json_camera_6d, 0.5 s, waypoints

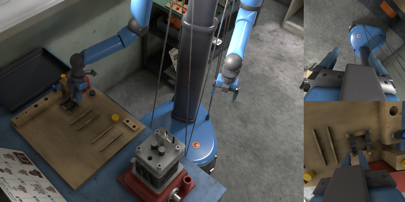R -378 -13 1557, -19 75 63, -74 -53 41, 27. L 342 -23 1502, -2 63 78, -93 -29 21, 94. Base. Camera 2040, 2 -63 -78
{"right": {"position": [-0.378, -0.013, 1.557], "rotation": [-0.644, 0.391, -0.658, -0.741, -0.534, 0.408], "gripper": 0.027}, "left": {"position": [0.342, -0.023, 1.502], "rotation": [-0.356, 0.722, -0.594, -0.934, -0.290, 0.207], "gripper": 0.094}, "base": [0.000, 0.000, 0.000]}

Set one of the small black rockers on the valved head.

{"right": {"position": [-0.377, 0.000, 1.573], "rotation": [-0.642, 0.385, -0.663, -0.741, -0.536, 0.406], "gripper": 0.027}, "left": {"position": [0.342, -0.023, 1.502], "rotation": [-0.356, 0.721, -0.594, -0.934, -0.290, 0.208], "gripper": 0.094}, "base": [0.000, 0.000, 0.000]}
